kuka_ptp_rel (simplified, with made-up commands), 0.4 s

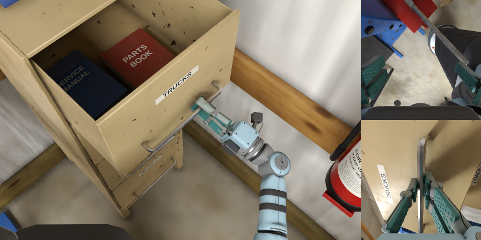R joints 13 45 78 -26 62 -9, 482 -297 75, 57 75 34, 24 24 -94, 11. L joints 24 141 104 144 -103 9, 202 378 258, 0 -1 -100, 0 -100 1, 120. Torso joints 345. Camera 18 -263 821, 49 2 -87, 0 -100 -3

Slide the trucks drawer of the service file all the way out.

R: PTP_REL {A1 -15.91, A2 14.75, A3 -1.51, A4 21.97, A5 8.56, A6 -12.29}
R: GRIP(0.3)
L: PTP_REL {A1 -0.17, A2 -0.24, A3 -0.17, A4 -0.21, A5 -0.04, A6 -0.05}
